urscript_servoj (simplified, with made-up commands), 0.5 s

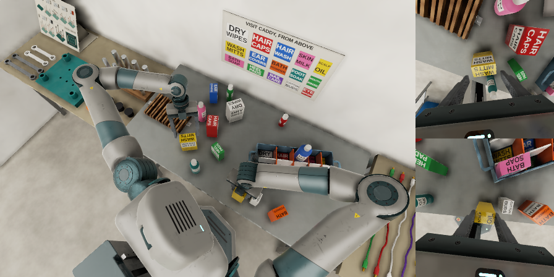R joints 108 11 -109 137 -89 66 111, 340 -8 920, 0 0 -100, 22 -98 0, 54. L joints 115 81 -117 133 -69 81 -78, 349 350 947, -21 -27 -94, 80 -60 0, 94. Torso joints 674. Base. Camera 116 -85 1890, 27 33 -90, 73 -68 -3
right: servoj([1.8884, 0.1838, -1.9010, 2.3917, -1.5487, 1.1604, 1.9306])
right: rq_move(147)
left: servoj([2.0108, 1.4177, -2.0465, 2.3230, -1.2113, 1.4199, -1.3663])
left: rq_move(69)
set_torso([0.674])
set_base([0.000, 0.000, 0.0000])

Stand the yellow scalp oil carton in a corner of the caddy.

right: servoj([1.9289, 0.2022, -1.8589, 2.3871, -1.4739, 1.1736, 1.8843])
right: rq_move(152)
left: servoj([2.0114, 1.4185, -2.0461, 2.3240, -1.2112, 1.4205, -1.3659])
set_base([0.000, 0.000, 0.0003])
